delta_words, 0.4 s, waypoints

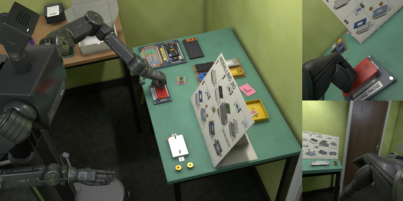R -324 1292 824, 60 69 41, 79 -43 -43, 81, tips 13 -10 103, 18 89 104, 3 90 105, -11 90 102, -24 88 86. L -91 1366 1354, 2 100 0, -98 2 -19, 0, tips 18 -36 68, 15 -37 103, 5 -37 62, -9 -34 56, -19 -33 50. Base. Camera 1404, -8 73 68, 99 10 0

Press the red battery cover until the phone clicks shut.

R right 3 away 2 tipaway 0 L right 3 down 2 away 2 tipaway 0t500499500i498494502m500500500r500500501l500500500 B500500500
